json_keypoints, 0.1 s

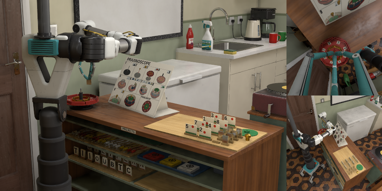R 597 36 991, -1 0 -100, -100 1 1, 0, tips 0 -8 199, 4 4 199, -4 4 199. Base. Camera -1827 -902 1543, 94 24 -25, 24 -97 0
{"arm": {"points": [597.8, 36.2, 1111.1, 606.8, 35.9, 991.0, 586.4, 36.1, 991.3], "thumb": [0.0, -7.9, 198.8], "index": [4.3, 4.1, 198.6], "middle": [-4.3, 4.1, 198.9]}, "base": [0.0, 0.0, 0.000]}

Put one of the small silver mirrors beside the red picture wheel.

{"arm": {"points": [611.7, 84.1, 1077.9, 624.2, 86.7, 957.9, 600.6, 82.2, 957.8], "thumb": [0.0, 4.2, 194.6], "index": [-8.6, -4.2, 192.6], "middle": [9.8, -5.2, 191.9]}, "base": [0.0, 0.1, 0.000]}
